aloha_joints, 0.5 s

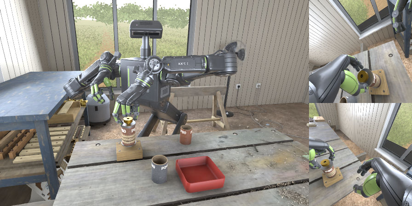R joints 72 12 -53 126 -136 109 -78, 403 56 190, 7 51 -86, 99 -13 0, 34, tips 15 22 124, 24 72 125, 6 71 125, -10 40 66, -22 39 60. L joints 131 62 -120 117 90 -56 32, 463 229 159, 0 1 -100, -92 40 1, 46, tips 15 -16 124, 23 -77 125, 6 -77 125, -10 -40 66, -22 -39 59. Torso joints 221. Base. Camera 943 647 441, -80 -50 -33, -53 84 2
[2.286, 1.091, -2.098, 2.046, 1.574, -0.979, 0.560, 0.48, 0.015, -0.016, 0.124, 0.023, -0.077, 0.125, 0.006, -0.077, 0.125, -0.010, -0.040, 0.066, -0.022, -0.039, 0.059, 1.255, 0.214, -0.923, 2.198, -2.369, 1.911, -1.355, 0.36, 0.015, 0.022, 0.124, 0.024, 0.072, 0.125, 0.006, 0.071, 0.125, -0.010, 0.040, 0.066, -0.022, 0.039, 0.060, 0.221, 0.000, 0.000, 0.000]

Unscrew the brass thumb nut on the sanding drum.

[1.879, 1.054, -1.678, 1.673, 2.159, -1.231, -0.739, 0.48, 0.015, -0.016, 0.124, 0.023, -0.077, 0.125, 0.006, -0.077, 0.125, -0.010, -0.040, 0.066, -0.021, -0.039, 0.059, 1.257, 0.213, -0.921, 2.198, -2.367, 1.913, -1.355, 0.36, 0.015, 0.022, 0.125, 0.024, 0.071, 0.125, 0.006, 0.071, 0.125, -0.010, 0.040, 0.066, -0.021, 0.039, 0.060, 0.220, 0.000, 0.000, 0.000]
